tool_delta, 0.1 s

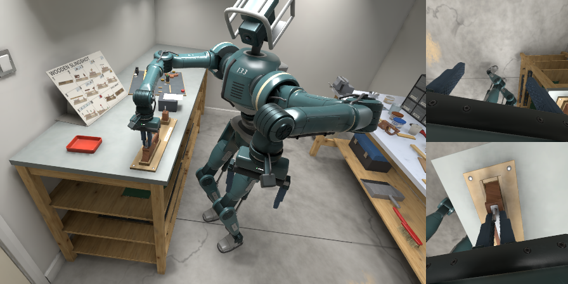R -221 600 785, 1 100 -1, -100 1 8, 11. L 143 422 377, 1 100 0, -94 1 34, 110. Base. Camera 690, 6 58 81, 99 -10 0

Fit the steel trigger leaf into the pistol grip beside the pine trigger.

R500500500500500500511 B500500500
